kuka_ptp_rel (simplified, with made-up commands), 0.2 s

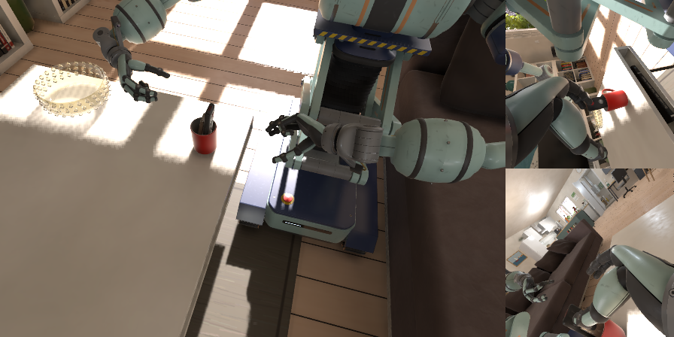R joints -49 53 40 78 -30 86 156, 225 -515 224, -2 98 -19, 100 1 -2, 70, tips 15 4 124, 23 89 126, 6 90 126, -10 40 66. L joints 71 20 -100 107 -60 25 51, 326 -171 209, 29 -80 -52, 94 33 2, 76, tips 15 -1 124, 24 -92 125, 7 -92 125, -10 -40 66. Torso joints 71. Camera 799 -153 761, -57 -8 -82, -23 97 7

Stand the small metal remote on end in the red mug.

R: PTP_REL {A1 0.00, A2 0.12, A3 0.10, A4 -0.11, A5 0.06, A6 0.09, A7 0.10}
R: GRIP(70.3)
L: GRIP(76.0)
